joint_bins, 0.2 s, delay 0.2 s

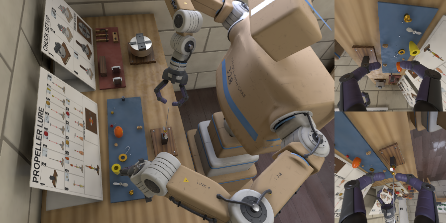R joints 115 22 -93 128 -61 -1 48, 337 -29 157, 22 44 -87, -89 46 0, 20, tips 0 -19 130, 0 18 131. L joints 104 35 -99 82 -65 28 -32, 475 178 119, 3 -49 -87, 100 8 -1, 40, tips 0 28 130, 0 -28 131. Torso joints 444. Base. Camera 507 486 944, -17 -52 -84, -98 20 8

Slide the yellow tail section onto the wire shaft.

136 161 135 133 125 159 98 41 128 128 128 128 128 128 122 85 89 55 142 174 107 80 128 128 128 128 128 128 127 128 128 128
